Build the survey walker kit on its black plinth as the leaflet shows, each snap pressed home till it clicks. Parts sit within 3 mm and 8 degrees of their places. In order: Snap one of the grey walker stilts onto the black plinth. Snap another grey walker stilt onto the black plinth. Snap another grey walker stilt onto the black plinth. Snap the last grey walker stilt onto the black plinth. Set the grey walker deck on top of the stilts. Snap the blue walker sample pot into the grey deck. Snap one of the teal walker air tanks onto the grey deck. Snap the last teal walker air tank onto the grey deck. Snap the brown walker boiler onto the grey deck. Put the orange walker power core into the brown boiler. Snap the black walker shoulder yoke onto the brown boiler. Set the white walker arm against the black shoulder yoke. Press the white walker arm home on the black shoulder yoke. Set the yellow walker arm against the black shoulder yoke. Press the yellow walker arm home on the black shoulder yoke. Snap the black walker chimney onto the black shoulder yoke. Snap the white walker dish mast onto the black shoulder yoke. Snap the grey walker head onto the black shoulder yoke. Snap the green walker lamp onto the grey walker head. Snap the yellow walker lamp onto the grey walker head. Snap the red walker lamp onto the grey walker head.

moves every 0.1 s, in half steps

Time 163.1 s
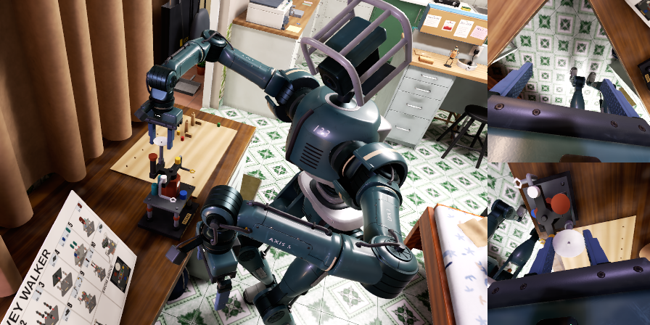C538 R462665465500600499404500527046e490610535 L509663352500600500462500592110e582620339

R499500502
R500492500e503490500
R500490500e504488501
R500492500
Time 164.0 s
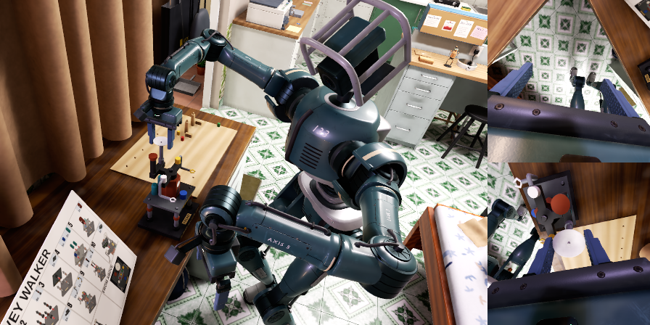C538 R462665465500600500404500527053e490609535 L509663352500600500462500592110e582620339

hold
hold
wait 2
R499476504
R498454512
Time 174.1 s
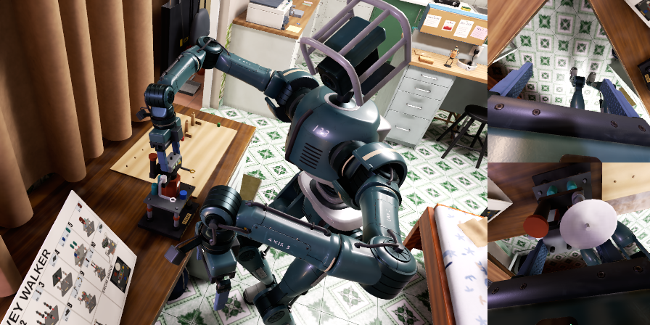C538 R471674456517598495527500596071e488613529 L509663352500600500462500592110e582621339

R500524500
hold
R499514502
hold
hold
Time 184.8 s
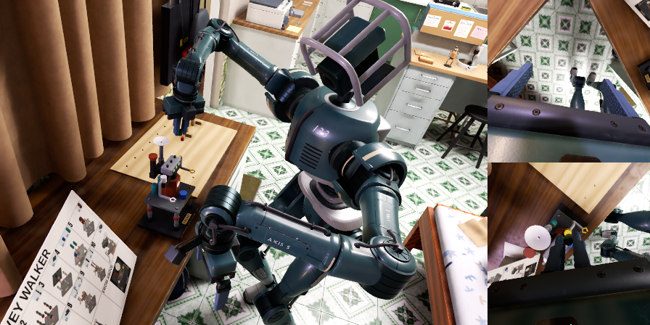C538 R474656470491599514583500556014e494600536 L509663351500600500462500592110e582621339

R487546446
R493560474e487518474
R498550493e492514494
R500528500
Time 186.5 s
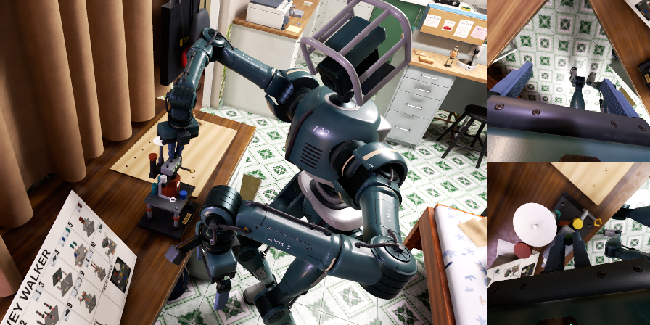C538 R473671462491599514582499557014e490606528 L509663352500600500462500592110e582621339

hold
R500512500
R500518500
R500522500
R498524499
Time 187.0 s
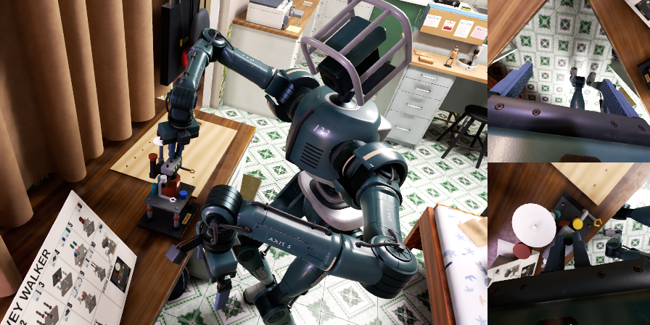C538 R473671462490599514582500557014e490606528 L509663352499600500462500592110e582621339

R498516499
R498506499
R498498499
R500492500
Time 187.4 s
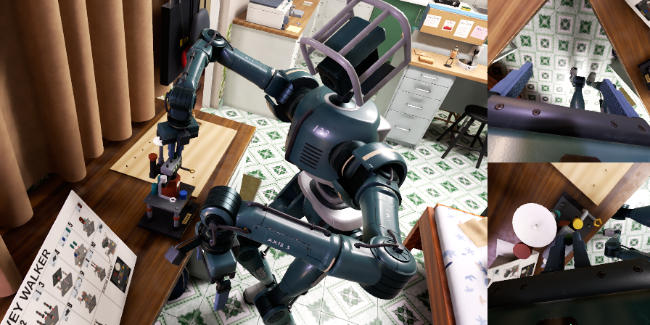C538 R473671462491599514582499557014e490606528 L509663351500600500462500592110e582621339

R500490500
hold
hold
hold
R501502498
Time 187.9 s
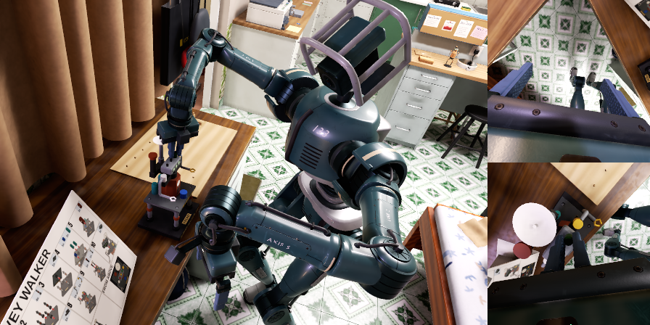C538 R473670462492599514582499557014e490606528 L509663351500600500462500592110e582621339

R501506498500500500510
R500504500500500500507
hold
hold
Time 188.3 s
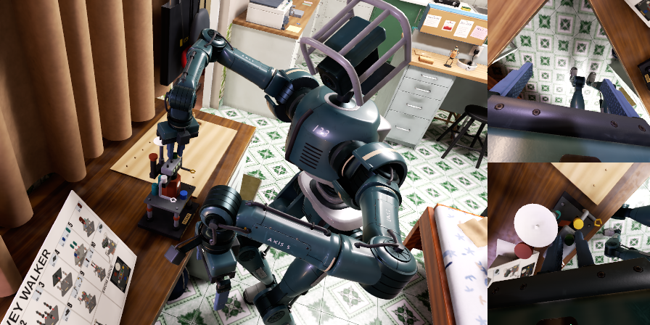C538 R473671462491599514582499557021e490606528 L509663352500600500462500592110e582621339

hold
hold
R500474500
R500444500e513470500
R501416506500498500500
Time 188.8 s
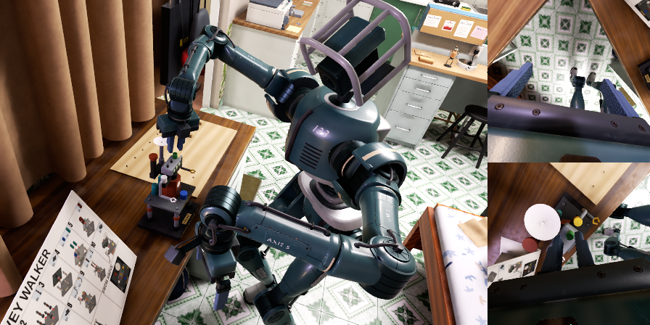C538 R473663462491599514582499557021e491604528 L509663352500600500462500592110e582621339

R499410517500494500506
R494446552498484499500
R489496586498474499500
R488530604497470497500
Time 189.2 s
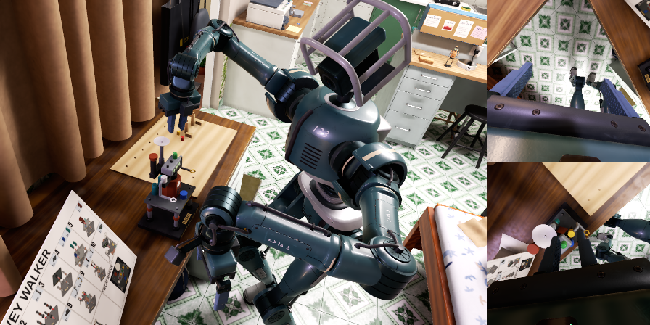C538 R472655476490599511573500568027e494602539 L509663352500600500462500592110e582621339

R490544602497470497500e524540601
R490554595500470497500e528542589
R491560591500472497500e532550585
R491564591498474496500e537552579
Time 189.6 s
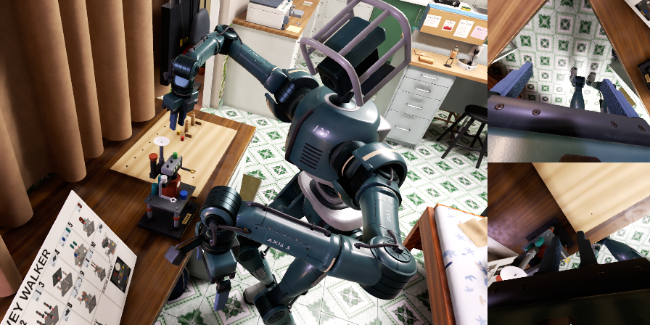C538 R470667496491599507557499582027e500611560 L509663351500600500462500592110e582621339

R490564592498472496500
R490562589500472497500
R491562588500472497500
R491562591500472497500
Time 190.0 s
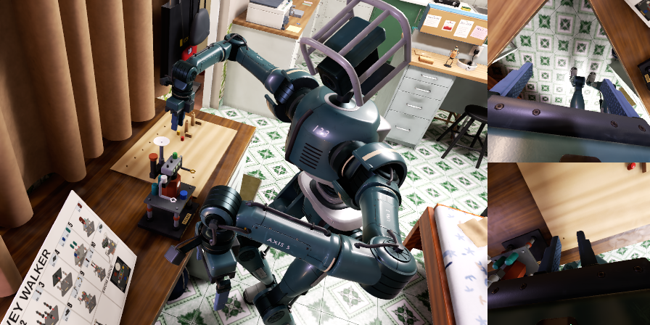C538 R468681516492600504538499593027e510623576 L509663351500600500462500592110e582621339

R491562591500472497500
R491562591500474497500
R491562591500472497500
R490562592501472496500
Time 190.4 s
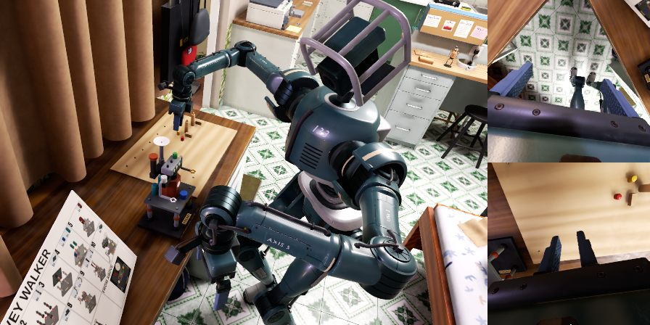C538 R466695535494600502518499598027e522631585 L509663352500600500462500592110e582621339

R490562592501472496500
R491564591501472496500
R491562591500472497500
R491562591500472497500
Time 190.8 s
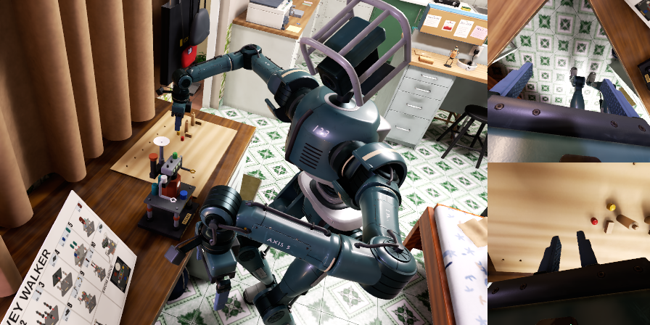C538 R464708555497600500497500600027e529635589 L509663352500600500462500592110e582621339

R491562591501472496500
R492560586503474497500
R490554579501476498500
R494544562501480498500
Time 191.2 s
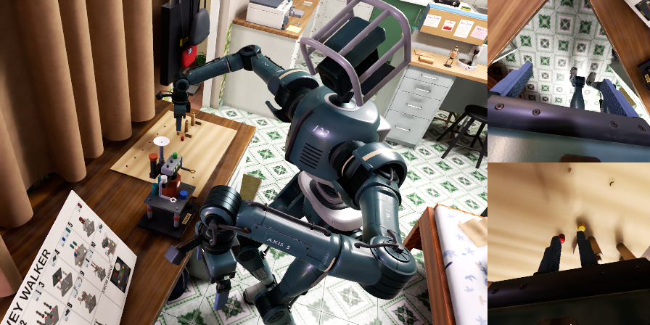C538 R462722575500600501477500597027e529636589 L509663352500600500462500592110e582621339

R495530545501486498500
R497516523500492500500
hold
hold
hold
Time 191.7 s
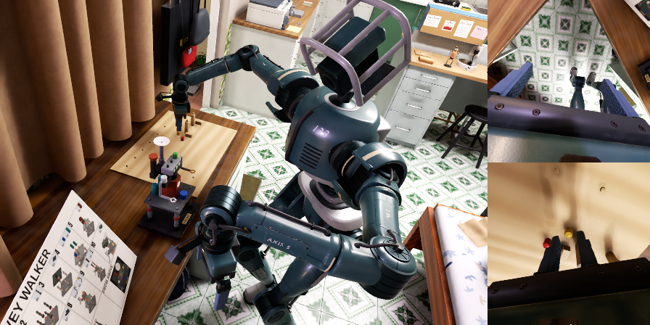C538 R462724578500600501474500596027e528636589 L509663352500600500462500592110e582621339

hold
hold
R500518500
R503534500
R500534500
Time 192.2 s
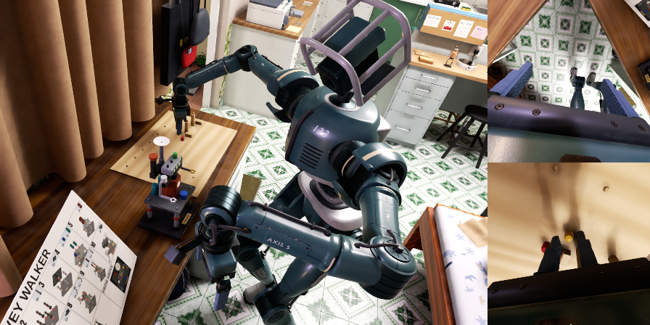C538 R462728578500600501474499596027e527636588 L509663352500600500462500592110e582621339

R500526500
R500514500
hold
hold
R500500500500500500473
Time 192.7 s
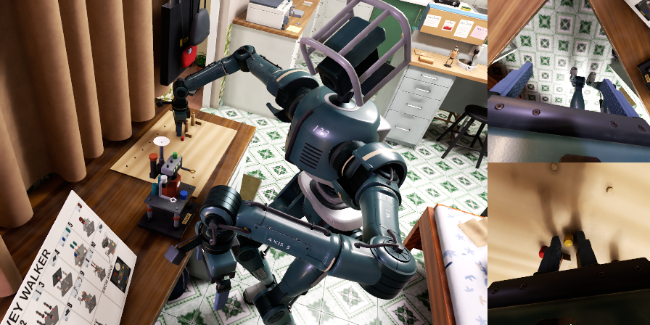C538 R462731578500600501474499596027e525636587 L509663352500600500462500592110e582621339

hold
hold
hold
hold
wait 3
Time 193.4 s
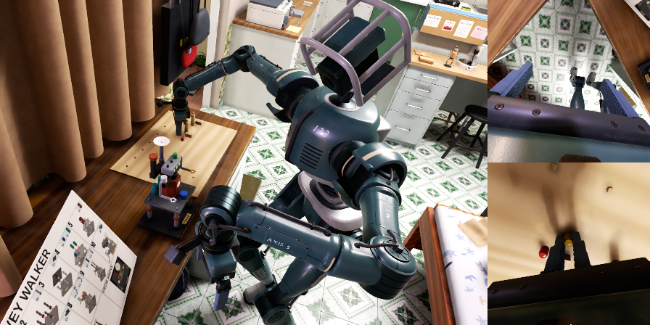C538 R462731578500600501474499596014e525636587 L509663352500600500462500592110e582621339

R500474490500498500500
R501450473500496500500
R506436448500494500500
R506434425501492498500
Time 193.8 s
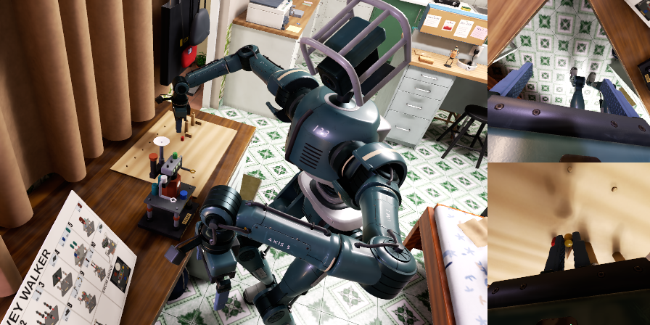C538 R463720570500600501470499596014e529635589 L509663352500600500462500592110e582621339

R506436413501490498500
R507438408500488500500
R507438408498488499500
R507438408498488499500
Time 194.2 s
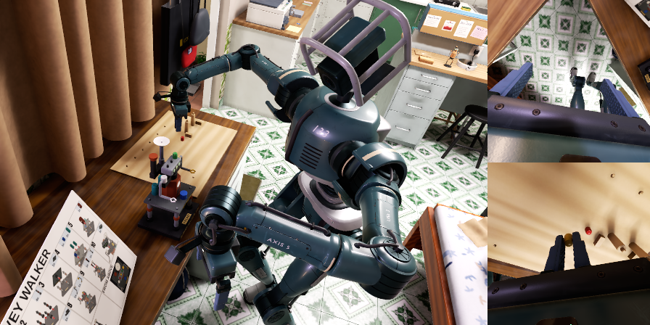C538 R464708552500600501463499593014e527635588 L509663352500600500462500592110e582621339

R507438408500488500500
R509438407500488500500
R509440407498490499500
R507438408498488499500
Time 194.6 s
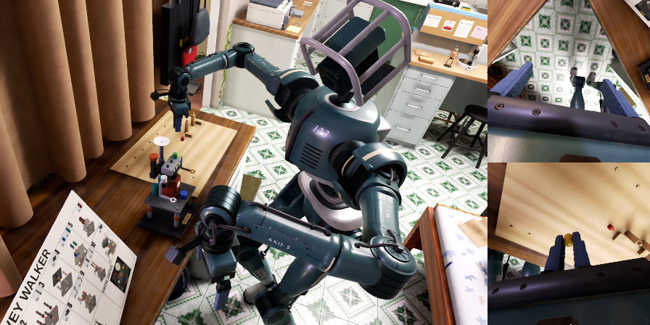C538 R466695532500600501456499590014e519632583 L509663352500600500462500592110e582621339

R507438408500488500500e452474464
R509438407500488500500e447466454
R509438407500488500500
R507440408498488499500
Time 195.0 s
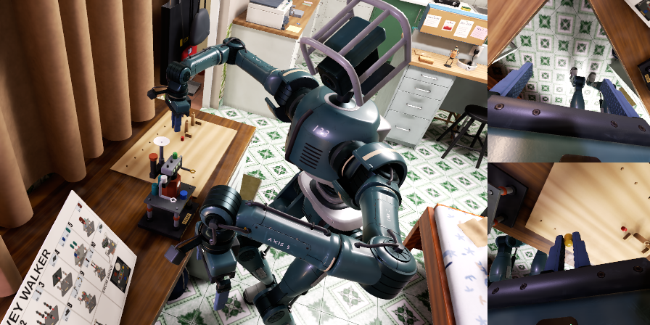C538 R467679510500600501447499585014e506624571 L509663351500600500462500592110e582621339

R507440408498490499500
R507438408500490500500
R507438408500488500500e458458430
R507438408500488500500e462458426
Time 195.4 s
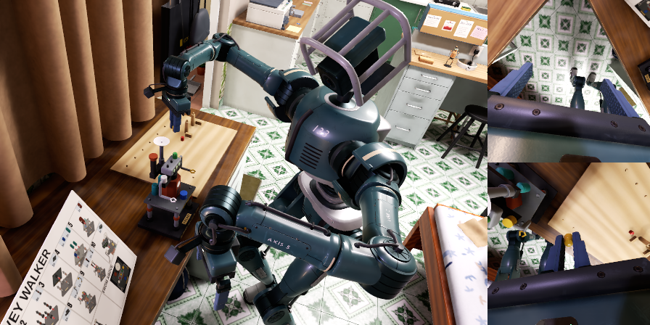C538 R469667492500600501441499581014e498618560 L509663352500600500462500592110e582621339

R507438408498488499500e468460422
R507442405498488499500e471462418
R508462398500488500500e474470412
R507490395500488500500e476482409
